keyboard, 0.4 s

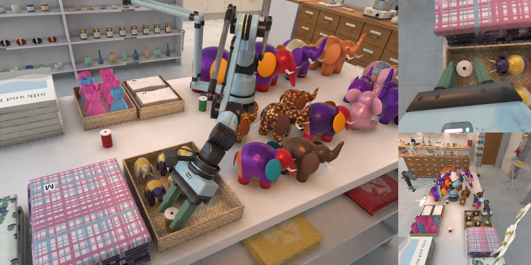R -34 512 399, -48 81 -34, -57 0 82, 43. Camera 565, 3 58 82, 100 -6 0

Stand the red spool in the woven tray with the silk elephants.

> a10 r62 w18 e1
